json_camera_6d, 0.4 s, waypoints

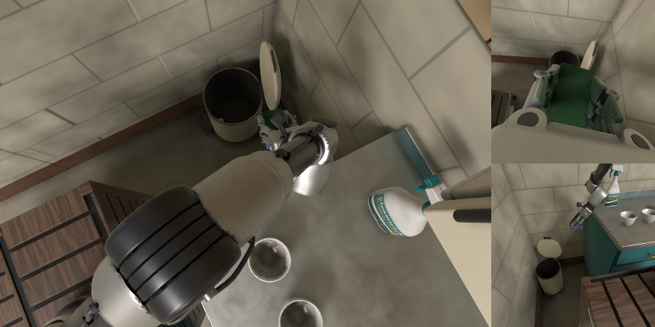R 76 -102 882, -19 -48 86, 97 -22 9, 54. Camera 1664, -1 -16 -99
{"arm": {"position": [0.076, -0.102, 0.882], "rotation": [-0.150, -0.847, -0.510, 0.971, -0.224, 0.086], "gripper": 0.054}}

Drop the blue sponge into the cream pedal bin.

{"arm": {"position": [0.054, -0.151, 0.976], "rotation": [-0.145, -0.843, -0.518, 0.970, -0.223, 0.092], "gripper": 0.053}}
